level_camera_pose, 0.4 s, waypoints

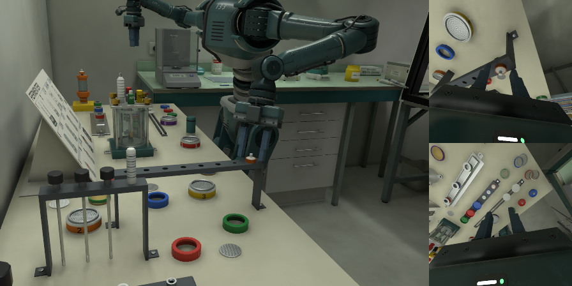R -358 119 1716, 0 100 0, 23 0 97, 34. L 105 303 830, -13 95 -27, 90 0 -44, 42. Base. Camera 449, 2 32 95, 100 -5 0
R411530679500600500523500597034 L526576458487595473590500456042 B500500500

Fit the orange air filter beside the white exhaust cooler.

L526576458487595473590500456002
